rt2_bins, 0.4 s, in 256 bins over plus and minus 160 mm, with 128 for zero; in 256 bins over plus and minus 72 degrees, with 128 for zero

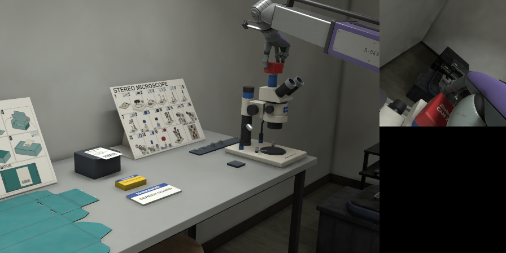R 658 -446 368, -1 0 -100, -23 -97 0, 81, tips 15 -1 122, 24 95 122, 7 95 123, -8 32 78, -18 32 70. Base. Camera 62 1126 530, 51 -83 -24, -85 -53 3

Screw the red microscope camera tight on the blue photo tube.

0 128 128 128 128 128 210 32 128 128 128 128 128 128 128 128 128 128 128 128 128 128 129 128 128 128
